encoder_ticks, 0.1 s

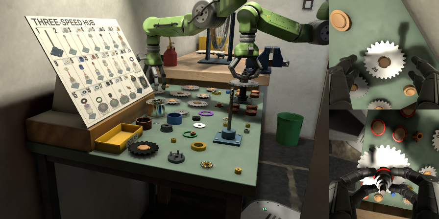R joints -48 -38 49 98 126 140 135, 259 -2 896, 0 0 -100, 78 63 -1, 25, tips 19 -21 131, 18 19 131, -18 15 131, -18 -17 131. L joints -5 36 9 42 147 105 -48, 626 152 841, 0 0 -100, 94 -34 0, 115, tips 18 65 147, 18 -65 147, -18 -65 146, -18 65 146. Torso joints 789. Base. Camera -244 1046 1111, 64 -71 -30, -74 -67 1
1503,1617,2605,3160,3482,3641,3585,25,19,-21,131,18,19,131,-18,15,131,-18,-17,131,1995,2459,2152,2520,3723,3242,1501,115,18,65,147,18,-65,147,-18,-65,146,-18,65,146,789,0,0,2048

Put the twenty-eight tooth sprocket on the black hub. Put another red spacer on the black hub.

1502,1624,2589,3160,3494,3625,3597,10,19,-16,129,19,11,127,-17,14,130,-17,-13,129,1995,2460,2152,2520,3723,3241,1501,115,18,65,147,18,-65,147,-18,-65,146,-18,65,146,789,0,0,2048
